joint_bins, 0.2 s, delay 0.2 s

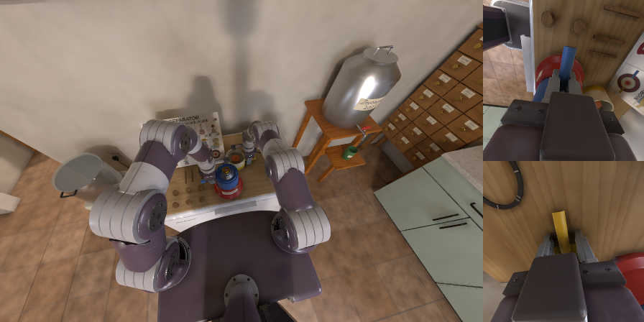R joints -1 75 17 54 1 34 90, 553 -176 26, 0 1 -100, -100 -1 0, 44. L joints -22 28 47 85 1 20 111, 401 52 139, 0 -1 -100, 100 0 0, 18. Torso joints 883. Base. Camera 12 -16 894, 52 -12 -84, -22 -98 0

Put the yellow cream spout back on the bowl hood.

128 128 128 128 128 128 128 0 128 127 128 129 128 128 128 119 128 128 128 128
